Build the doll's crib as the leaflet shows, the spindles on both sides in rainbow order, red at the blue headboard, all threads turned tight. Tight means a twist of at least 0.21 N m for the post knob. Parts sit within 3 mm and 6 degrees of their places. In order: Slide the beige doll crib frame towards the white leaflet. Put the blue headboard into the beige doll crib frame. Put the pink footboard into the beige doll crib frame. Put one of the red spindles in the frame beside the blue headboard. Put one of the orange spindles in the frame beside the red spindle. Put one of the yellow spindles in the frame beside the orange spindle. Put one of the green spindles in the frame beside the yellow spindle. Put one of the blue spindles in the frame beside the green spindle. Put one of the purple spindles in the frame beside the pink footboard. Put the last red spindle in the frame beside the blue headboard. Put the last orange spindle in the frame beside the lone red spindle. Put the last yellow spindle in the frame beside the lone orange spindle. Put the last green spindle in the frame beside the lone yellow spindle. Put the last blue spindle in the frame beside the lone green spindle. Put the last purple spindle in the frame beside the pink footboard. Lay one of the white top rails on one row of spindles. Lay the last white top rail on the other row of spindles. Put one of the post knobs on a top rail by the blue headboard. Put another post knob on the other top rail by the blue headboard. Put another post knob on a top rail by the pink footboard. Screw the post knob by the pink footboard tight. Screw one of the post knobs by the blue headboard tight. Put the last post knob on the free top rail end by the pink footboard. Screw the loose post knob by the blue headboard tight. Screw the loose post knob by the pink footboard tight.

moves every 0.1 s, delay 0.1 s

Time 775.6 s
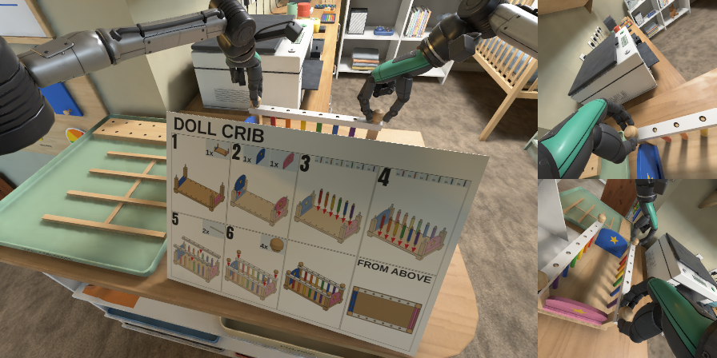C546 R557576372500600499413500549021t514529624i524562625m506565625r490543556l478542551e581533280 L488577392501600500500500400019t516468623i525435625m507434624r490459557l479460552e430526304 E511534

Rt502517495m500492497 L500499500500526501500r499499499e489502498
Ri499493498 L499500500500539501500
Rt502519494i499492498m500491497 L500500500501544500500
Rt502520494 L500500500501536500500t496467484i496520493m499516493r500499499
L501499499501520499500
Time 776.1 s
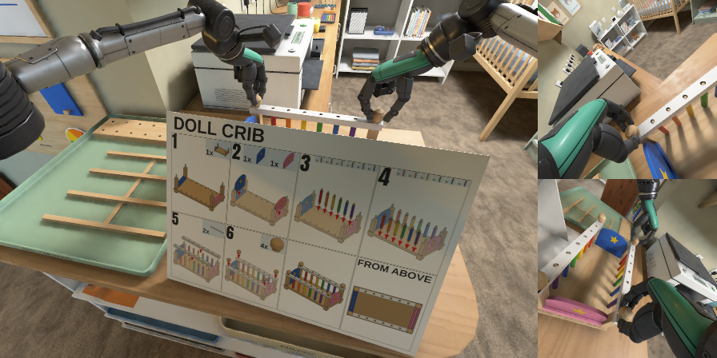C546 R558576371500600499413500549020t515528624i524562625m506565625r490543556l478542551e582533280 L488576392500600500447500415016t526467623i524433625m505439624r490458556l478459551e425530304 E511534

R499500500501499500500t502519494 Lt490468485i497521493m500512494
Rt501518495i498494498m500492497
Rt501517495m500493497 L502499499499501500500t488468485i499522492m501512494
Rt501516495i499495498 Lt487469485
Rt501515496m500494498 Lt486470485
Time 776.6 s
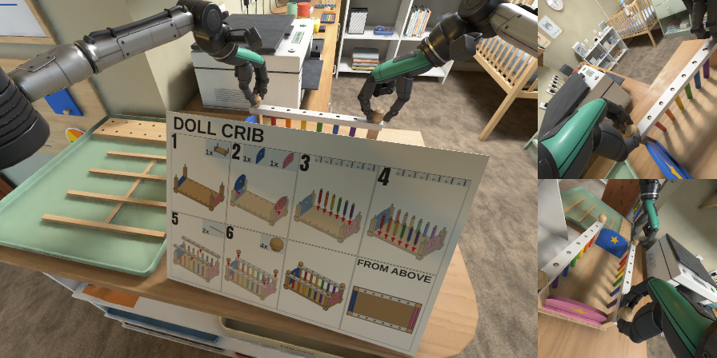C546 R558576372500600500412500548020t515528624i524562625m506565625r490543556l478542551e582533280 L488576392500600500442500418016t525467623i525433625m504439624r490457556l478459551e426531304 E511534

Lt485470486i497520493m501511494
Rt501517495 Lt491477491i497515496m501509496
L501500499500500500500t496492498i499505499m501503499
Lt501500500i500499500m500501500
L501500499499499500500t501501500m500499500
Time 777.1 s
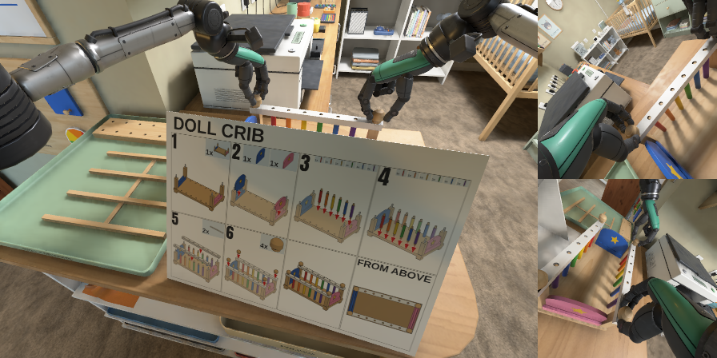C546 R558576372500600500412500548020t515528624i524562625m506565625r490543556l478542551e582533280 L488576392500600501443501418018t524468623i525433625m504438624r490457556l478459551e425531304 E511534

L501500499499499500500t500501500i500498500m500498500
L500500499500498500500t500501500i500498500m500498500
L499500499500495500500t499505500i500496500m500496500r500501501l500501501
L500500499500482500500t494507501i499498500m501494500r500503503l501502503
Rt501517495m500493497 L501499499499467499500t492506501i499500500m502495500r500502506l500502505e504486500
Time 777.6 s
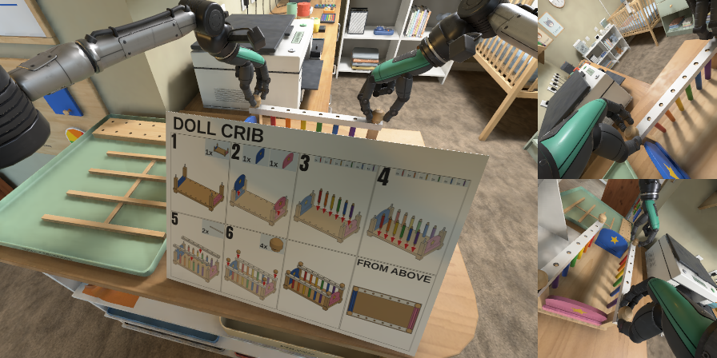C546 R557576372500600500412500548020t515528624i524562625m506565625r490543556l478542551e582533280 L488576392500600500452500412029t523474624i525428625m504432625r490459557l478460552e425530304 E511534

L501498499500458499500r500501504
L501499499500459499500t496501500r500500503l500500502
Rt501518495i498494498m500492497 L501499500500472500500r500499504l501500502
L500500500
Lr500500502l500500502
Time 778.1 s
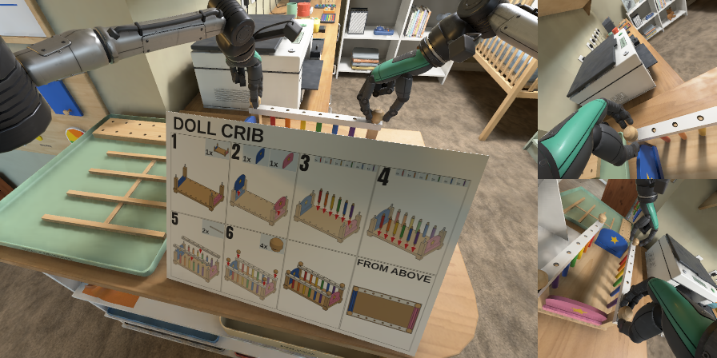C546 R557576372500600500412500548020t514529624i523562625m506565625r490543556l478542551e581533280 L489576392501600500504500400033t516477624i524429625m506429625r490459564l479461557e430525304 E511534

Ri499493498 Lt499501500r500500502l500500502
hold
Lr500500501
Rt501513497i499495499m500494498 L500499500t500503500i500497500m500497500
Rt500504499i500498499m500498499 Lt500508500i500491500m500492500
R500499500t500499500i500501500m500501500
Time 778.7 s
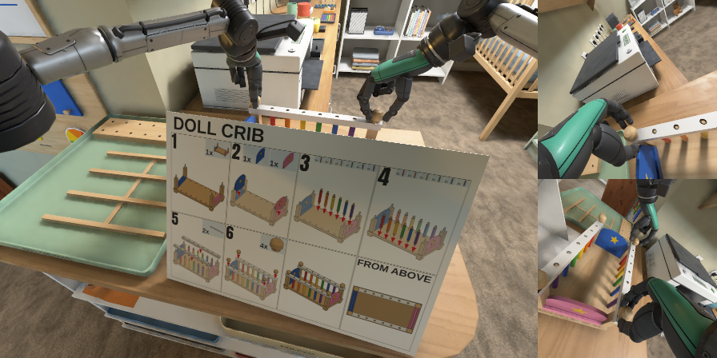C546 R557576372500600500412500548021t514529624i524563625m506566625r490543556l478542551e581533280 L488576392500600500503500400037t515479624i524427625m506427625r490459566l478461559e431525304 E511534

Rt500499500m500501500
Rt500498500i499502500m500501500
Rt500498500i500502500m500502500 L500499499
Rt500494500i500507500m500506500r500499501l500499501
Rt500490500i500512500m500511500r500499502
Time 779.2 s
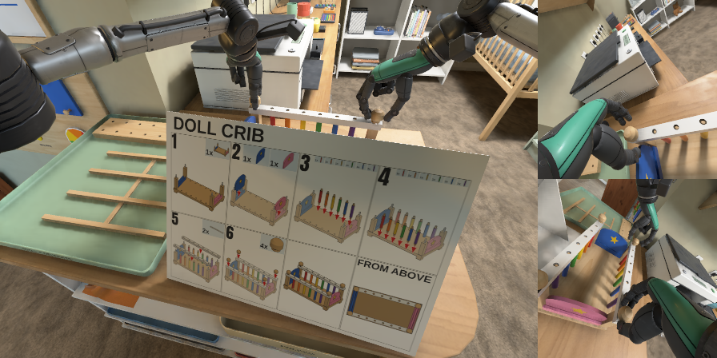C546 R557575372500600500412500548033t514523624i524569625m506572625r490542556l478541551e581533280 L488576391500600500503500400049t515485624i524420625m506421625r490459566l478461559e430525304 E511534

Rt501490500i500512500r500498506l500499504
Rr500499504
Rm500502500l501499506
Rr500498503l500500503
Rr500498503l500500503 L500498500
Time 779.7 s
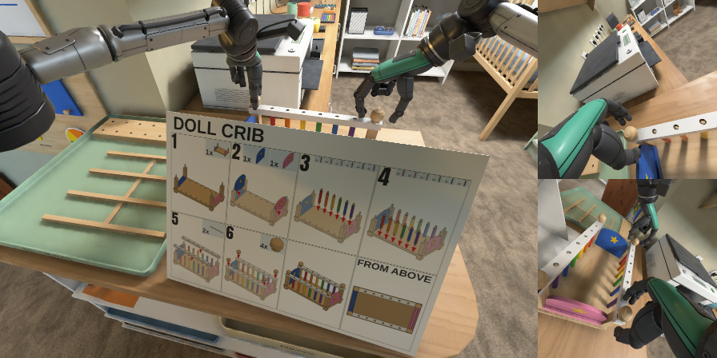C546 R557575372500600500412500548049t515515624i524579625m506579625r490540562l478540557e581533280 L488576391500600500503500400049t515485624i524420625m506421625r490459566l478461559e430525304 E511534

Rr500499503 L500493500
L500487500
Rr500501501 L500483500
R500498499r500501501l501499501 L499480499e500490498
R500493499r500501501 L494472498501503500500e494488497
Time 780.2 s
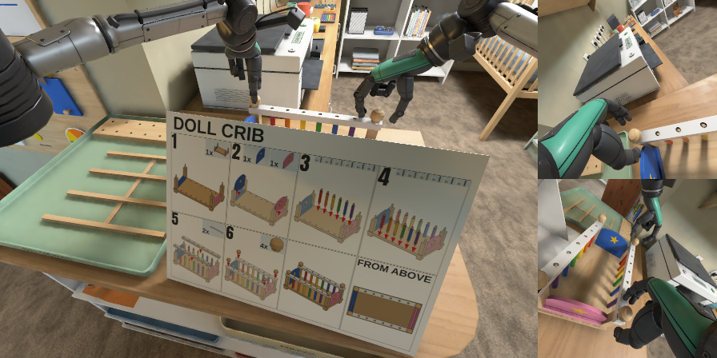C546 R557575372500600500412500548050t515514624i524579625m506579625r490540565l478540559e581533280 L488570392501600500503500400050t515485624i524420625m506421625r490459566l478461559e431523304 E511534

R500487500 L488465496501507500500e485485493
R500483500r500500501 L480470494502512499500
R500480499500501500500 L475480493503515499500
R505471495500503500500 L471487493503516499500
R512463490501505501500e526483486 L471489493503517499500
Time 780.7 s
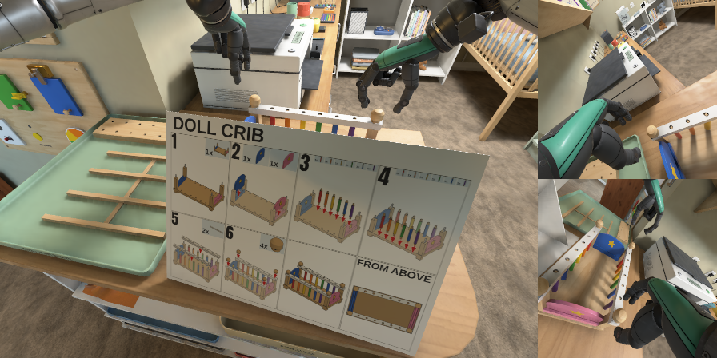C546 R558566371500600500413500550050t515514624i524579625m506579625r490540566l479539560e582529280 L479558389502600504483504402050t515485624i524420625m506421625r490459566l478461559e418519299 E511534

R523467480502509502500e547486473 L472489492503517499500
R531476472503513503500e559493461 L473490492503517499500
R536482467503516504500e559498454 L473489492503516499500
R537484466503517505500e551501452 L472491492503517499500
R534484467503516505500e542500452 L470490493503517499500
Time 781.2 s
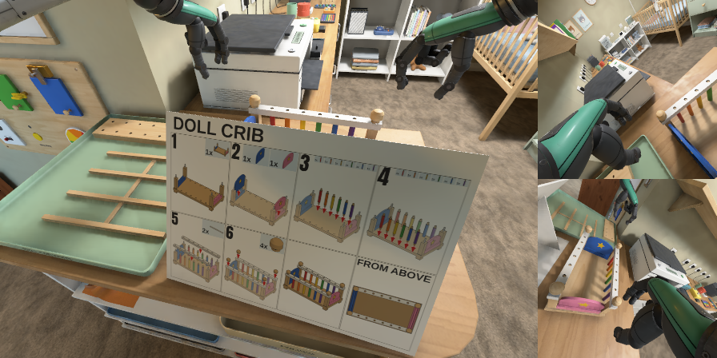C546 R574553357494600507429491570050t515514624i524579625m506579625r490540566l479539560e608525261 L464552385506599509452510413050t515485624i524420625m506421625r490459566l478461559e404523292 E511534

R531485470503514504500e532499457 L470490493503517499500
R526488475502512503500 L472491493502516499500
R522490480502510502500 L475491493502515499500
R515494485501507502500 L481495495502512499500
R510495491501504501500 L487496497501508499500
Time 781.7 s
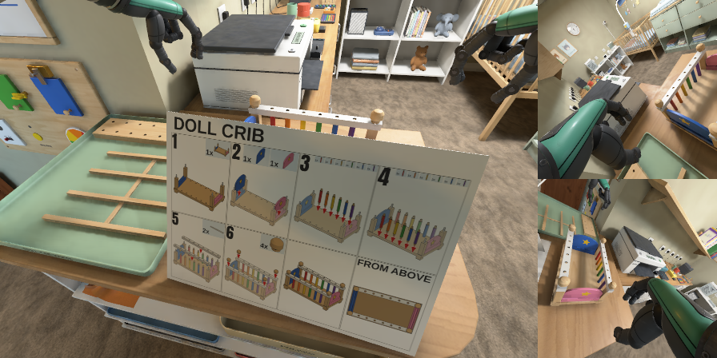C546 R585548346491599512443485581050t515514624i524579625m506579625r490540566l479539560e620526244 L452548382511599511432515428050t515485624i524420625m506421625r490459566l478461559e397526288 E511534

R505497496 L494497499
L497499500
L499500500
hold
hold
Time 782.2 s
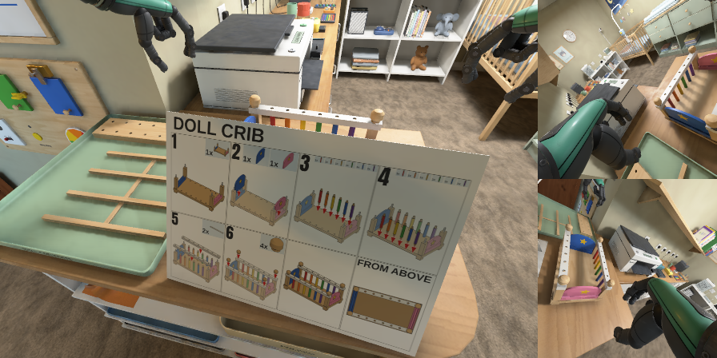C546 R586548346491599512443485581050t515514624i524579625m506579625r490540566l479539560e620526242 L451548382511599510431515429050t515485624i524420625m506421625r490459566l478461559e396526287 E511534

hold
hold
hold
hold
hold
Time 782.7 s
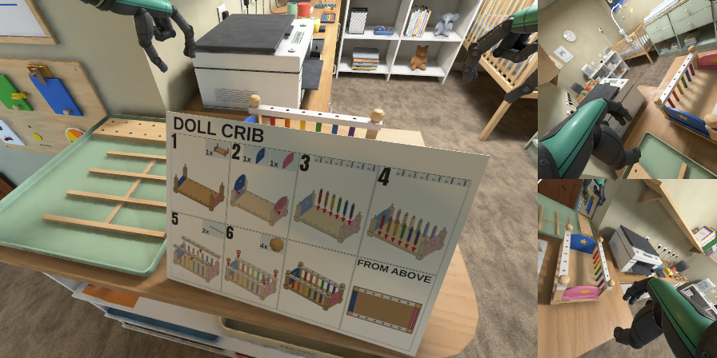C546 R586548346492599512443485581050t515514624i524579625m506579625r490540566l479539560e620526242 L451548382511599510431515429050t515485624i524420625m506421625r490459566l478461559e396526287 E511534

done
